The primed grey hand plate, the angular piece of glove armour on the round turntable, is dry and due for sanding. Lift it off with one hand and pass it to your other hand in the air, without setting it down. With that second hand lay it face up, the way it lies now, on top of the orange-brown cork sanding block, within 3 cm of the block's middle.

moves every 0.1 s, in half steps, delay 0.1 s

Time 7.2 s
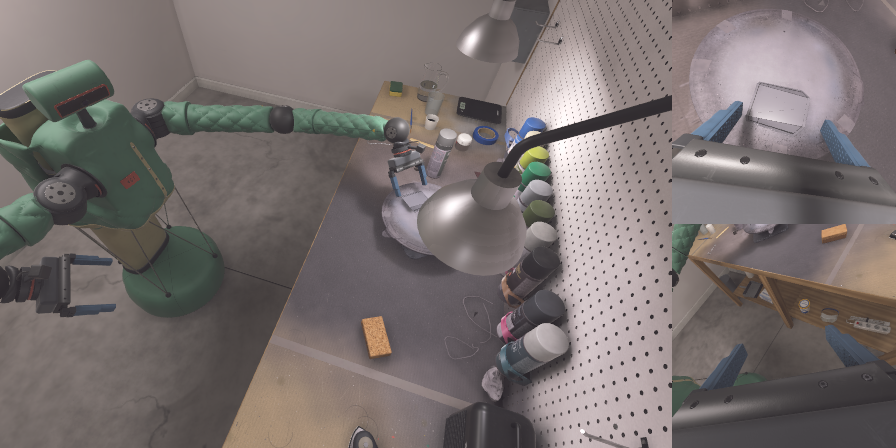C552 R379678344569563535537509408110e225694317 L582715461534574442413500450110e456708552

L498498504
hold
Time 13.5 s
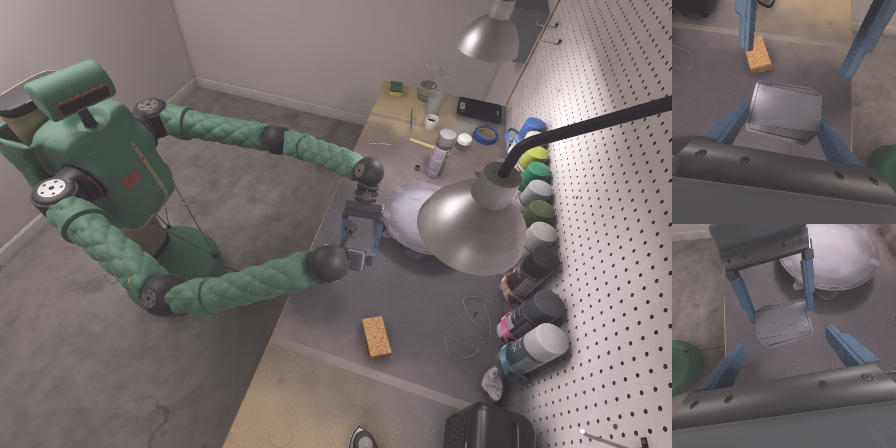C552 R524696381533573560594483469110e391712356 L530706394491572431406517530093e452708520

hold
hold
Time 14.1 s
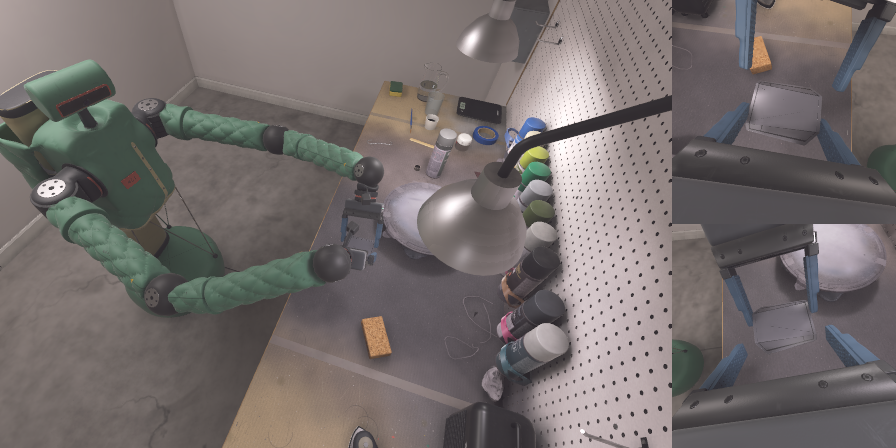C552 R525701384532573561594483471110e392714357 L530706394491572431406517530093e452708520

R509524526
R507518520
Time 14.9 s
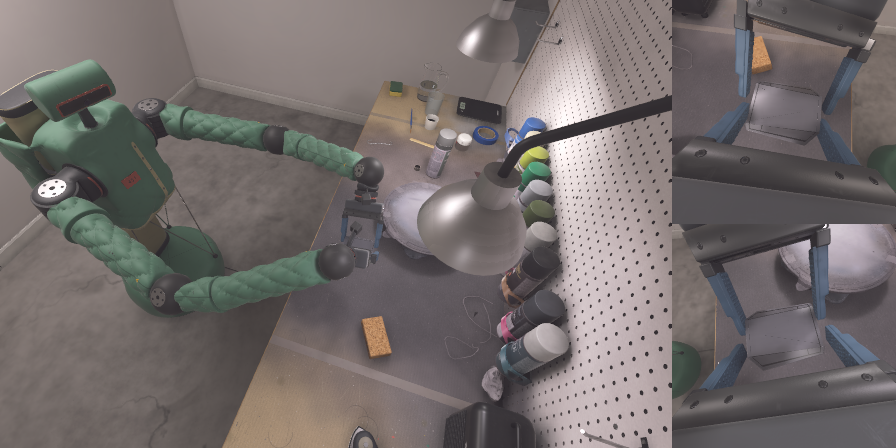C552 R528707389532573561594483471110e394717359 L530706394491572431406517530093e452708520

R497496502500500500460
R495496504500500500460
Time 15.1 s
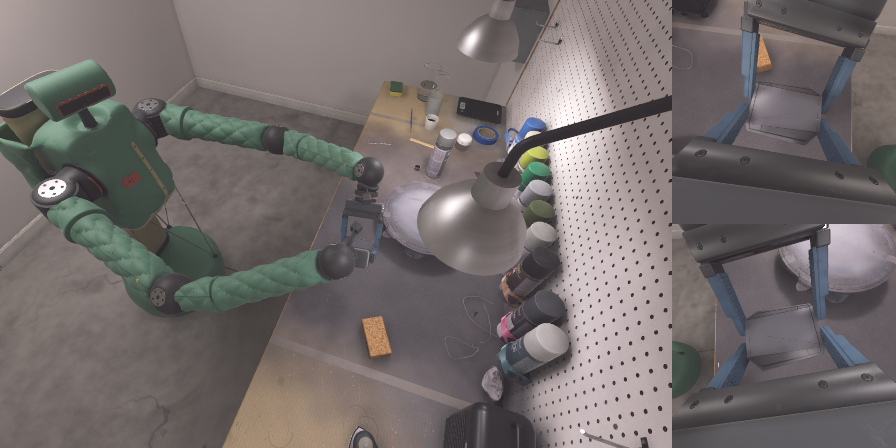C552 R528707389532573561594483471093e394717359 L529706394491572432406517530093e452708520

R495496504500498500490
R498496504500498500490 L498496504500500500517
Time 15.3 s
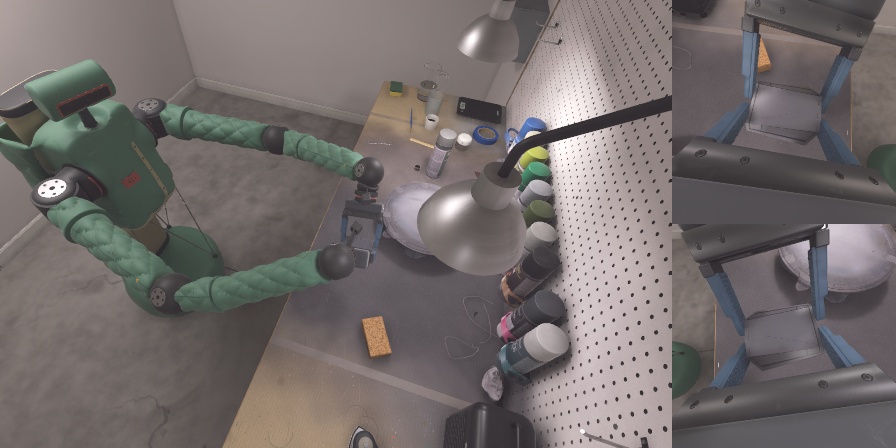C552 R528707389532573561594483471093e394717359 L529706394491572432406517530093e452708520

R498496504500500500490
hold
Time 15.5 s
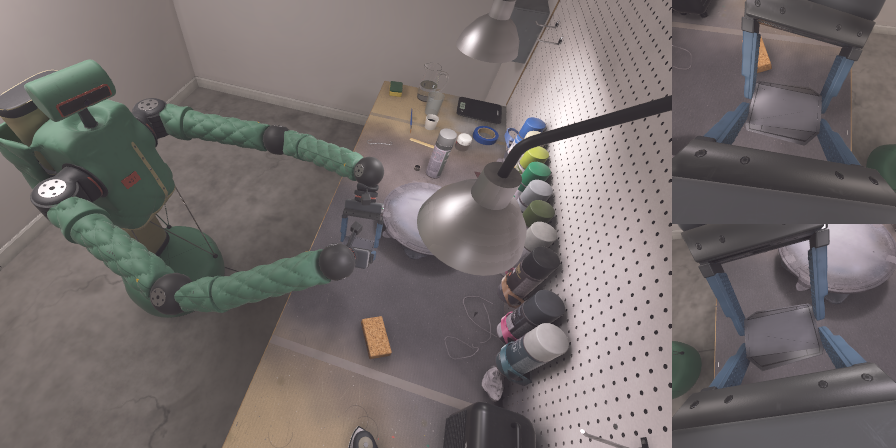C552 R528707389532573561594483471093e394717359 L529706394491572432406517530093e452708520

hold
hold
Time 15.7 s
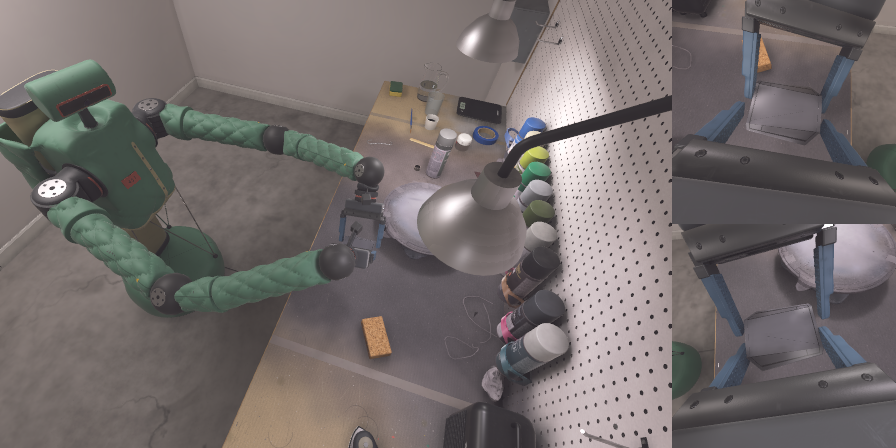C552 R528707389532573561594483471093e394717359 L530706394491572432406517530110e452708520

hold
L499490508
L499482516
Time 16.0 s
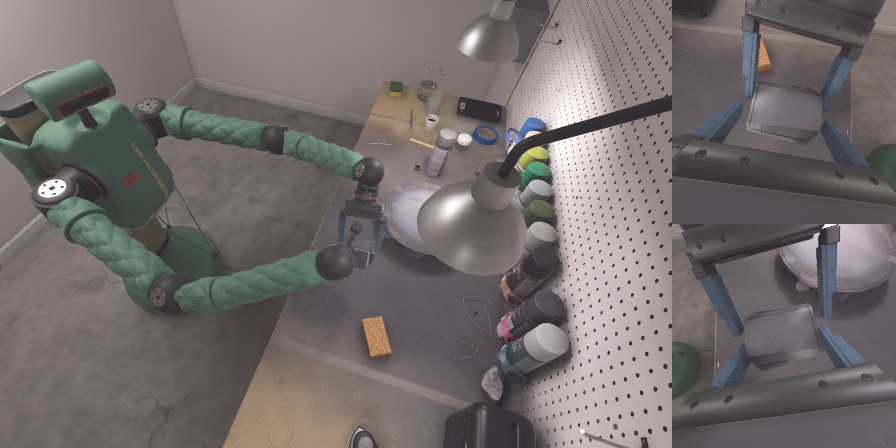C552 R528707389532573561594483471093e394717359 L530706394491572432406517530110e452708520

R500496500500506500500 L500474524500500497500
R502500493500516500500 L502470530
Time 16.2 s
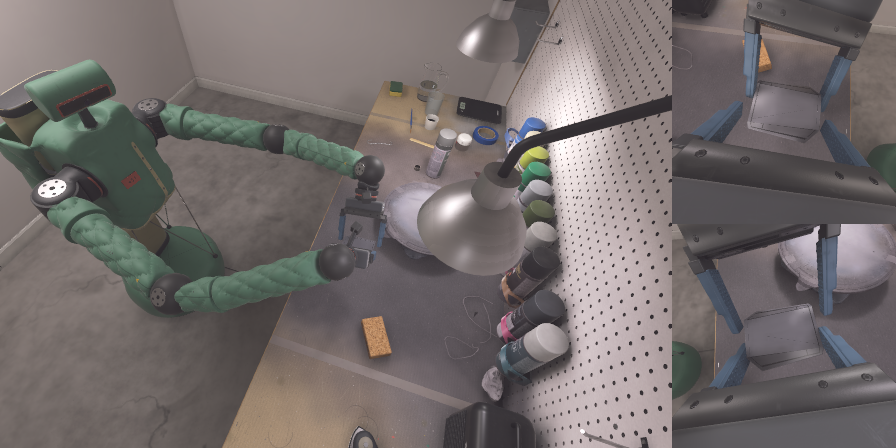C552 R528707389532573561594483471093e394717359 L530704396491572432406517530110e452707521

R505502484501528502500 L506470535499496496500
R508506477501534502500 L508476539500494490500
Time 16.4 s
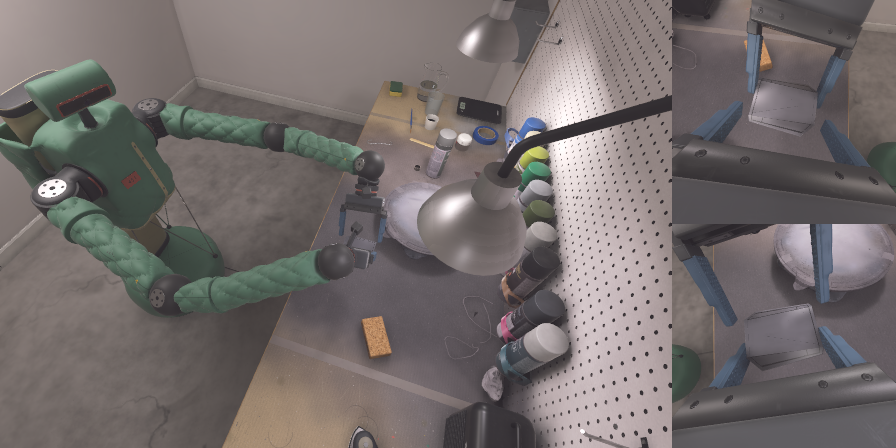C552 R529707388535573559593483466093e393718358 L530702398491573432406518531110e453706523

R511506477501538502500 L511486536499492486460
R511506477501538502500 L512492531500492483460
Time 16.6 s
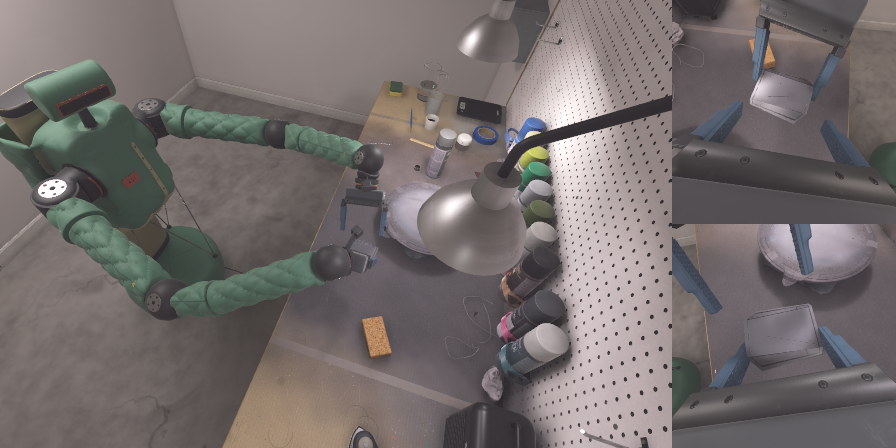C552 R530708385542573555588484454093e391720355 L531700402496573432406521528110e454706527

R510506476501538502500 L512500526501492482460
R510506476501538502500 L511504522503492483461
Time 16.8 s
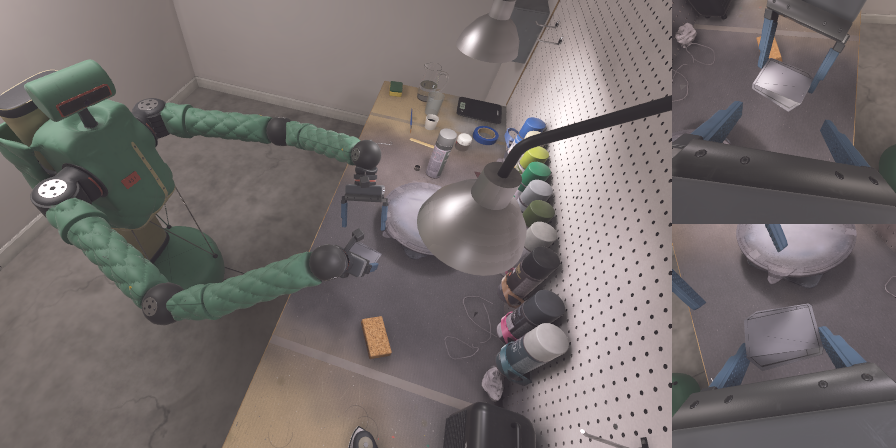C552 R531709383549573548580485442093e388721352 L533699405502573432407527525107e455706532

R508506474501538502500 L513508521503490483500
R508506477501538502500e504514505 L511508519504490485500
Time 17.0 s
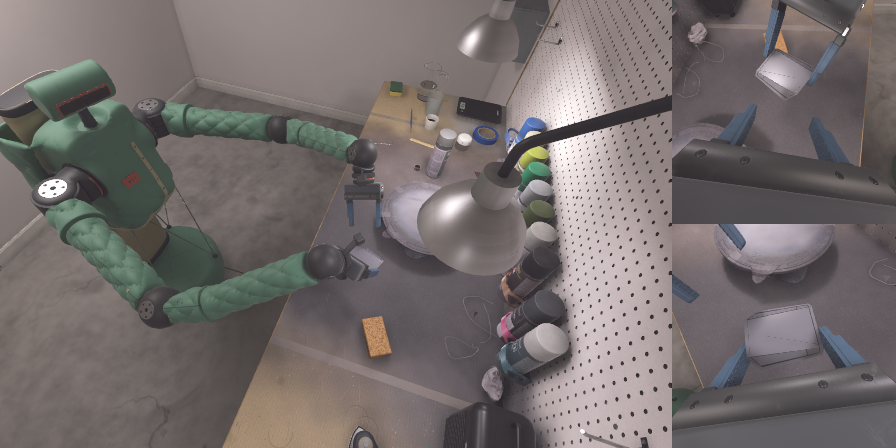C552 R532710380554573541571486431093e387722350 L534700407509573433408533523070e455707536

R508506474503538500500e504514505 L511510519505490484500
R508506474503538500500 L511510519505492484500
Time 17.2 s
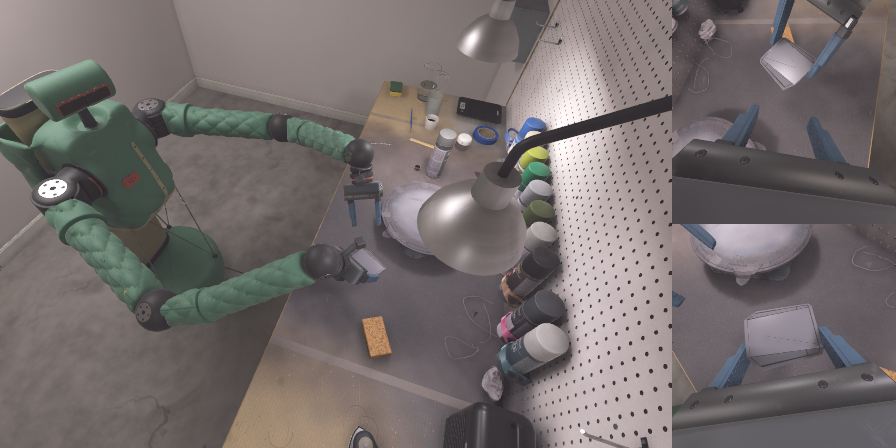C552 R533711377559573534561487422093e385723349 L536701409516574434410538520068e456707540

R508506474503538500500 L510508520507492482500
R508506477503538500500 L510510520508490484500
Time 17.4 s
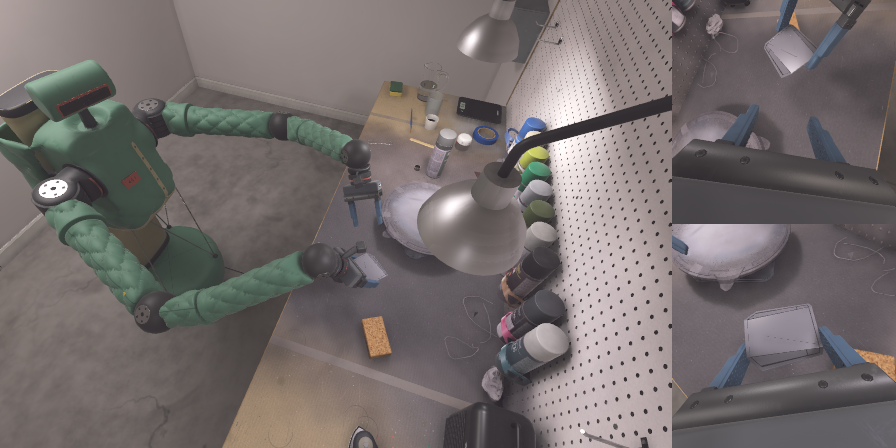C552 R535713374563573526549488414093e384723348 L537702411523574436411543518068e456708542

R507506475501538502500 L511508519508490487500
R507504475501538502500 L510510517509492486500
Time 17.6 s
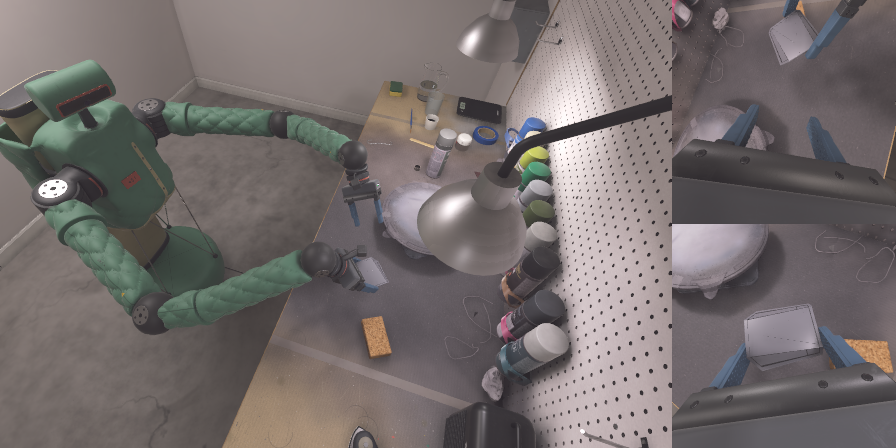C552 R536714371566573517536489407093e383723347 L539704413530574440414548516068e456707545

R507506475502538499500 L510510520509492486500
R506506474502538499500 L510512520511490487500
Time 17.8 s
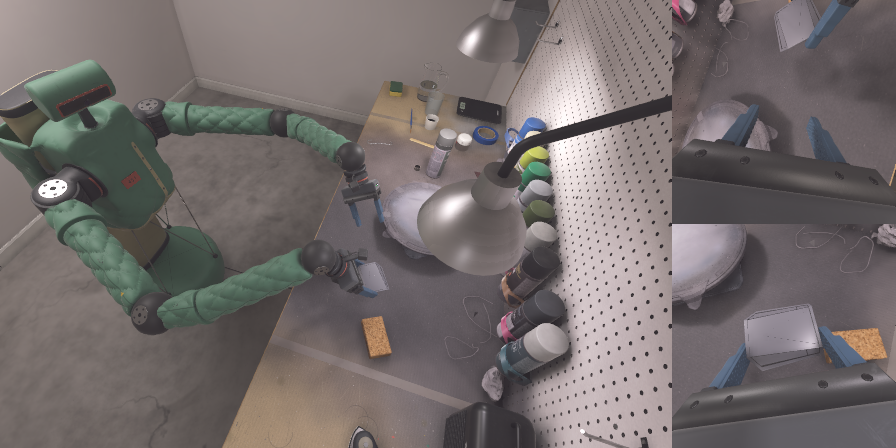C552 R537715368567573508523490403093e383723347 L540705414535574443416552515068e456707547

R504506475503538500500 L510510520512490489500
R504504475503538500500 L509510519513492488500
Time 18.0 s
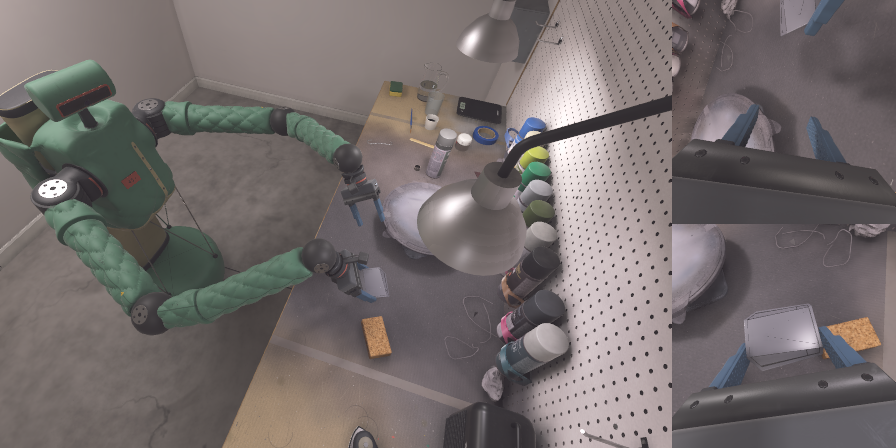C552 R537716365568573499508491401093e383723346 L541707416541575448418555514068e456706548

R504504475502538499500 L510510520513492488500
R504506475502538499500 L510512520513490488500
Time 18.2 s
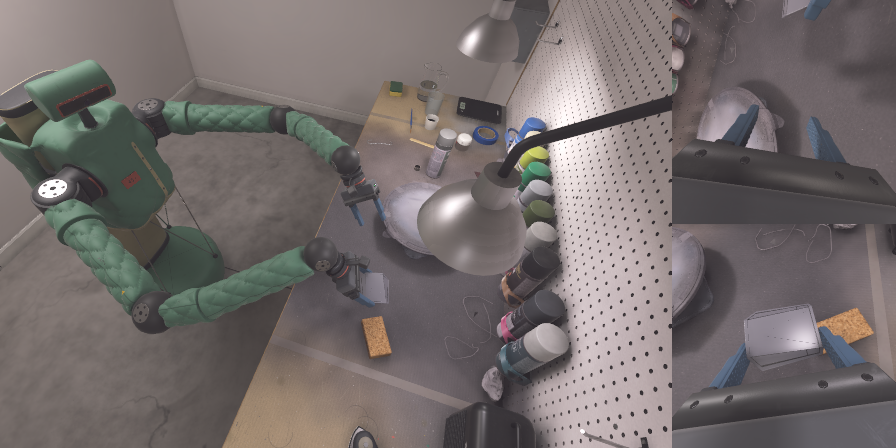C552 R538717362568573490494493400093e384722347 L542708418546575453420558514068e456705549

R504506475502538499500 L509510523515490489500
R504506475502538499500 L509512523514490492500
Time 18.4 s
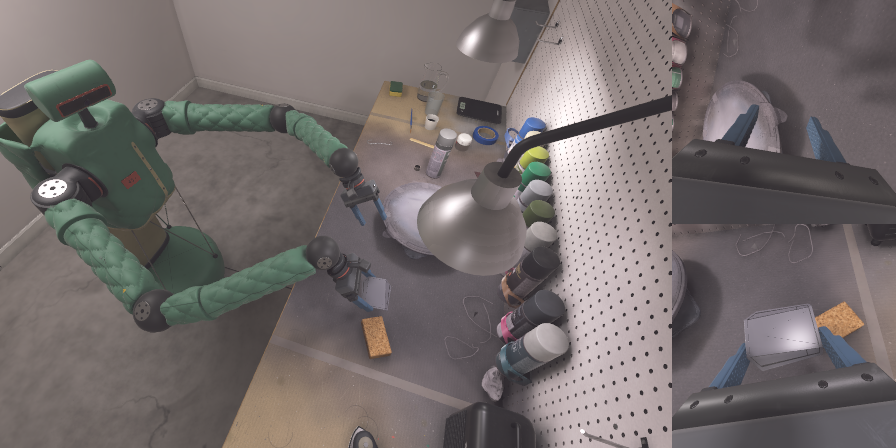C552 R539718358566573482480493402093e385721348 L544710420551575458422561514068e456704550

R504506475502538499500 L511512522514492492500
R502506476502538499500 L511516519517492493500
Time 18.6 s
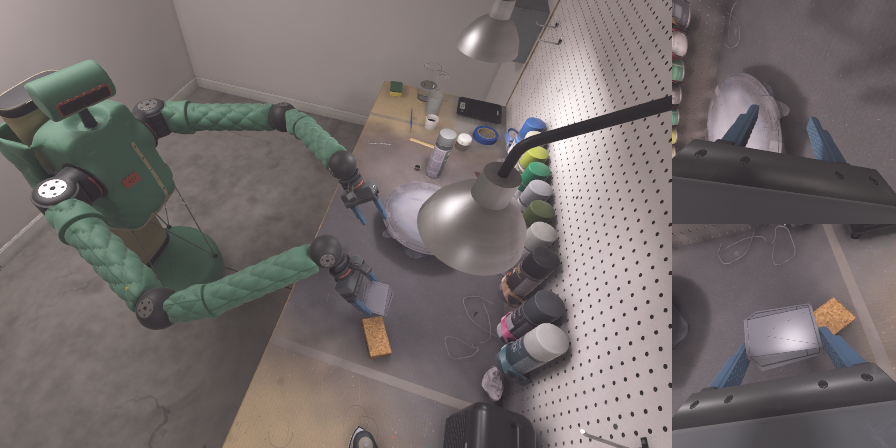C552 R539719356563573473467494406093e386720350 L545712422555576464423562515068e456703550

R502506476502538499500 L513516521517490493500
R501506474502538499500 L513518518515490494500
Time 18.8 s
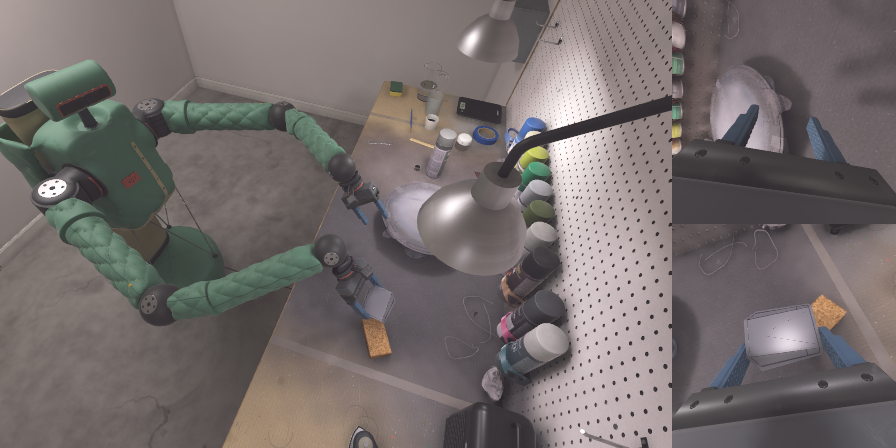C552 R540720353559573465453495412093e388719352 L547714424558576470425564517068e456702549

R500504476502538499500 L517524517514492495500
R501504477502538499500 L521530512512494496500
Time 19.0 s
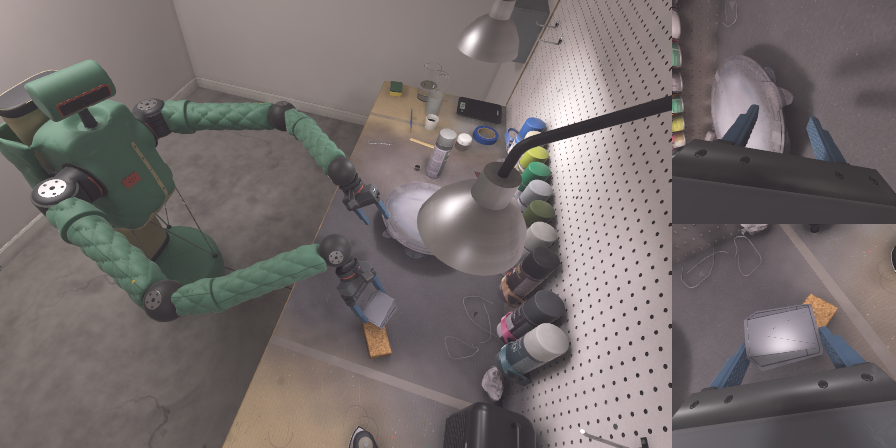C552 R540721349554573458441496419093e391718355 L548716426561576477426564517068e456701548

R501506477502538499500 L523534508509496499500
R501508477500538497500 L523532501504498499500
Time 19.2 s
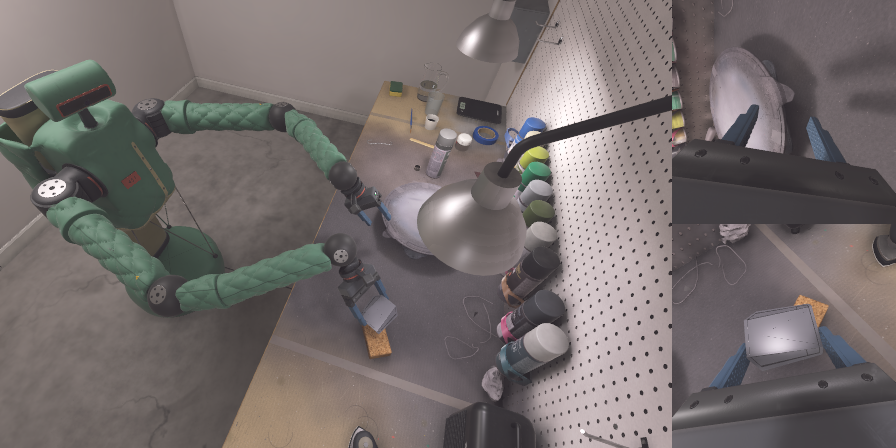C552 R541722347547573451430497428093e393717358 L551720427562576482426565519068e456701547

R499510478499538498500 L519528499
R497510480502538499500e540452565 L512524496e499520471
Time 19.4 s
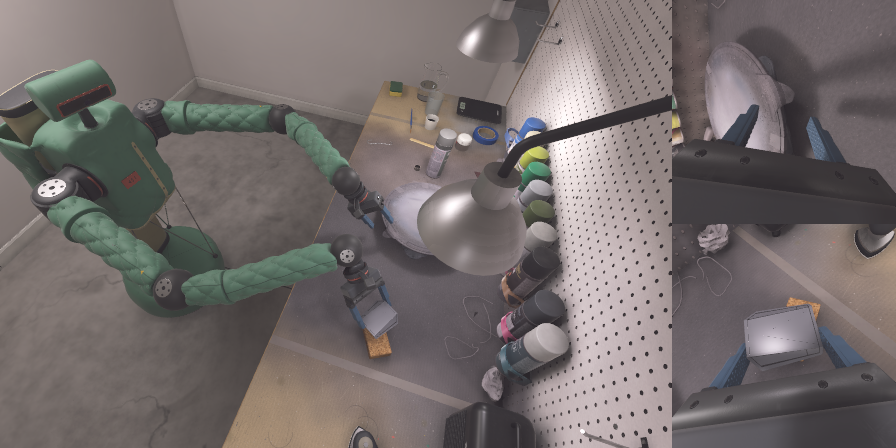C552 R541724344540573445421498439093e396715362 L554724427562577484426564519068e456702545

R497514480500536497500e541454569 L509520499e500526470
R497518475500536497500e545474586 L506514501
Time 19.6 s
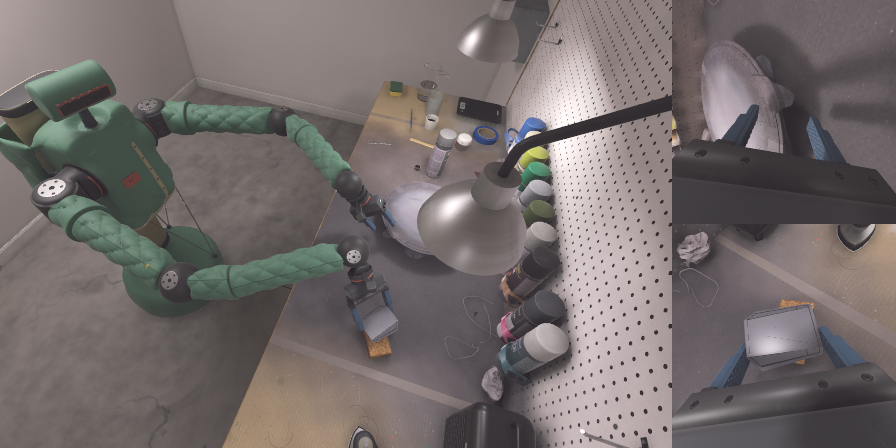C552 R541726342532573440413499451093e399711367 L555727427562577484426564520068e456703543

R498534487502526499500e542496581 L503514500
R496530495500514500500e531498559 L504512499
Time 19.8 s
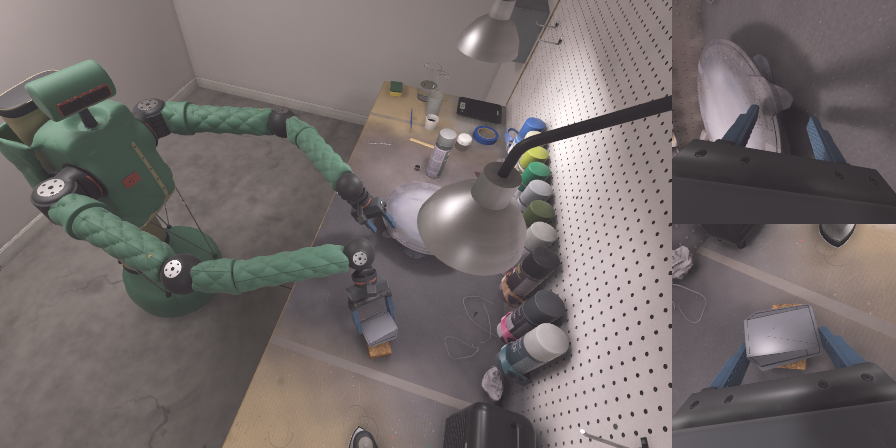C552 R541728339525573437407500463093e402708371 L556729427562577484426564519068e456705543

R494522499500504500500e521510542 L500508500
L498504501
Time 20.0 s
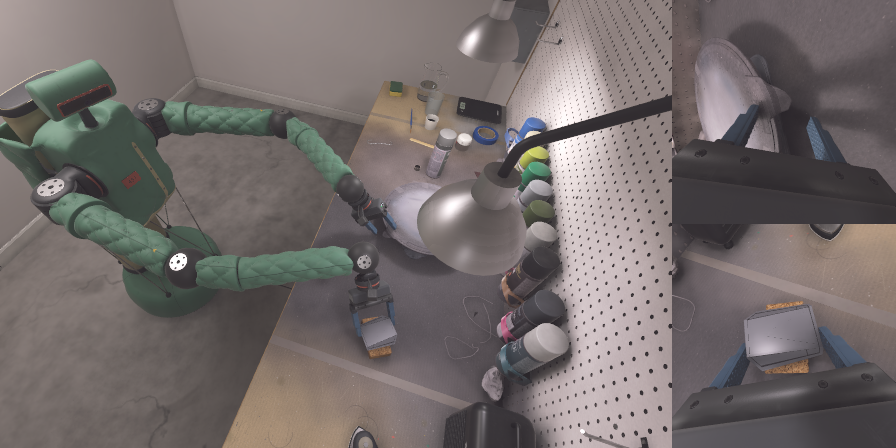C552 R541732338521573435405500469093e403707374 L557730426563576484426565519069e456706542

R497502502
L501504502
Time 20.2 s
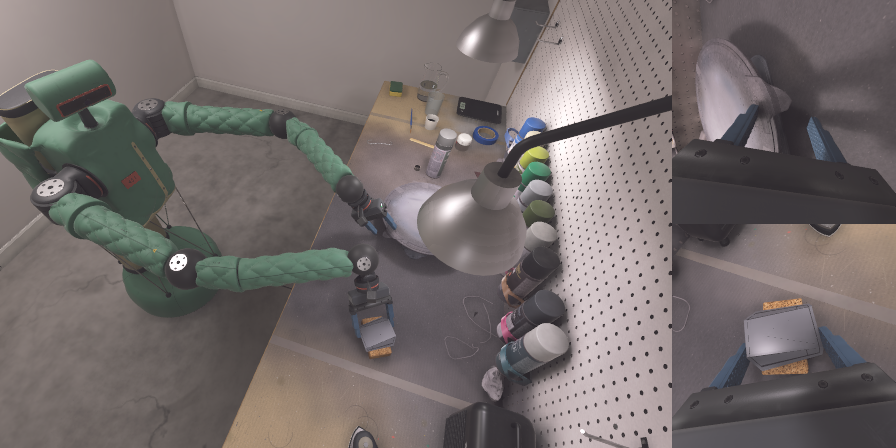C552 R541733337521573435405500469093e403708374 L557730426563576484427565519069e456706543

hold
R497498502500500500517 L500504503
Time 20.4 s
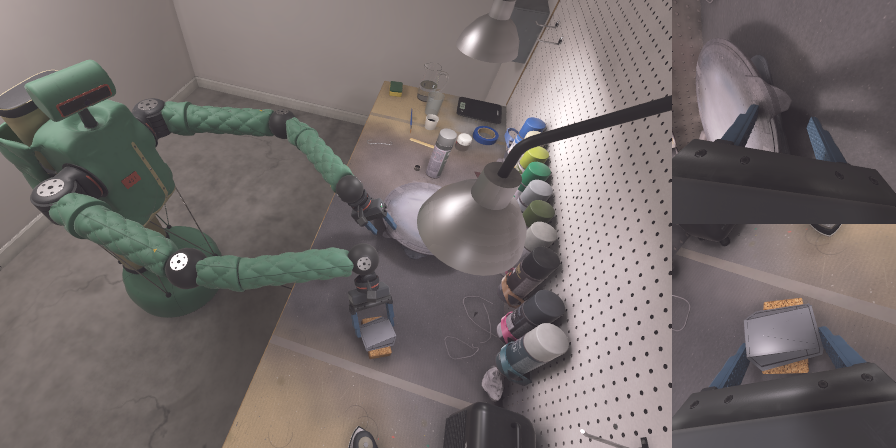C552 R541733338521573435405500469093e403708374 L557730426563576484427565519069e456706543

hold
hold
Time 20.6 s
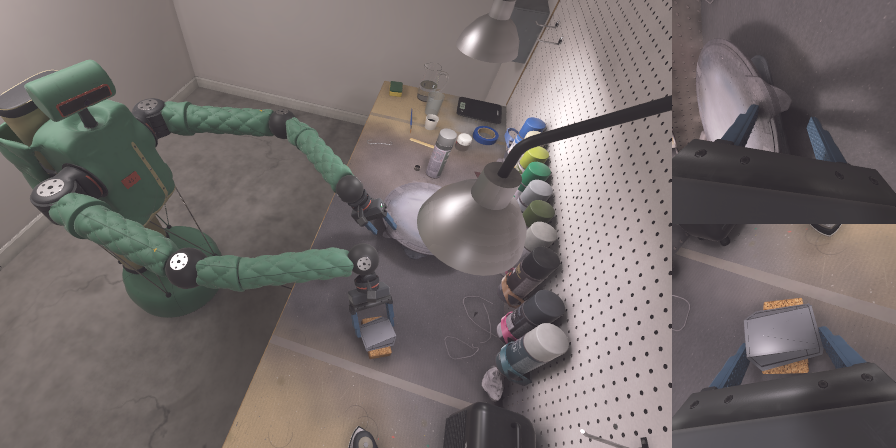C552 R541733338521573435405500469093e403708374 L557730426563576484427565519069e456706543

hold
R494490505 L495504516
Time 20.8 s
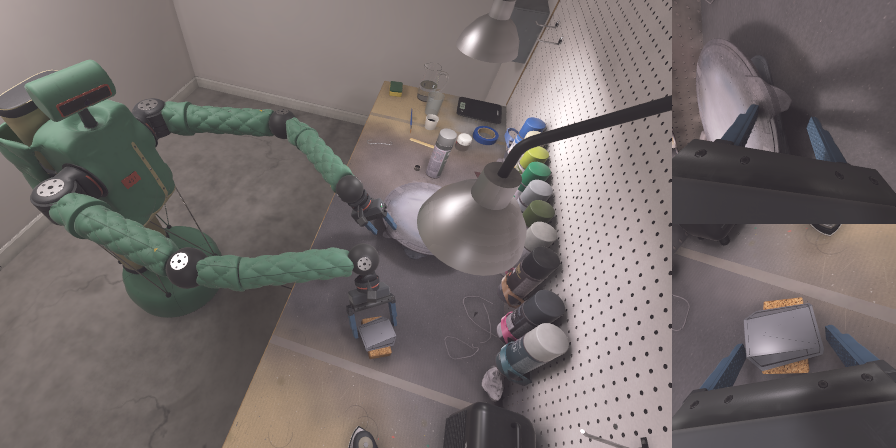C552 R541733338521573435405500469110e403708375 L557730426563576483427565519069e456706543

R493478510 L485504543502504503500
R491464519 L482504570502508503500
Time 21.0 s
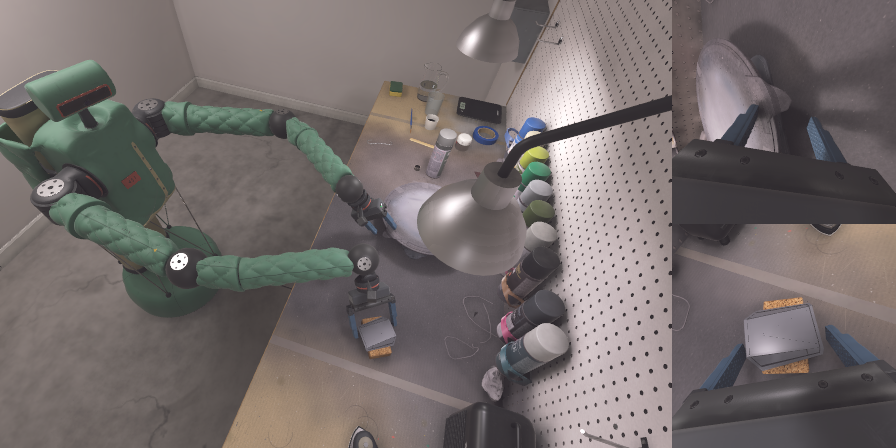C552 R541733338521573435405500469110e403708374 L556730427563576483427565519069e456706544

R490452527 L488504588500512503500
R488442534 L498504596500512503500
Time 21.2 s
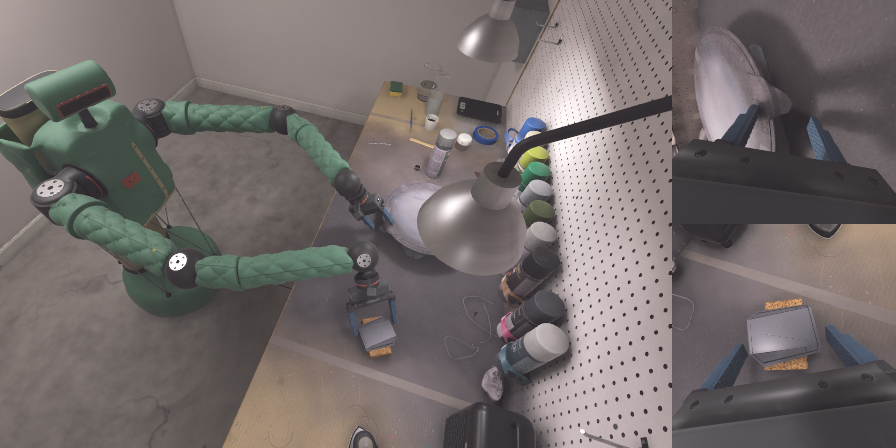C552 R541730339521573435405500469110e403706374 L554730434563576482428565522069e456707553

R485434541 L506504597502512503500
R485432543 L518504593502512503500
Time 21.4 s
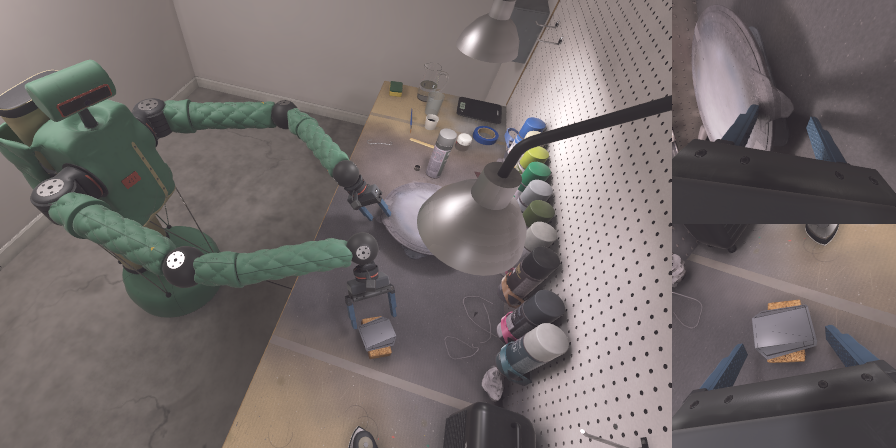C552 R540724343521573435405500469110e402704373 L554730444562576478429566525068e456708564

R483436542 L532504591501512502500
R485446538 L542504585501510502500
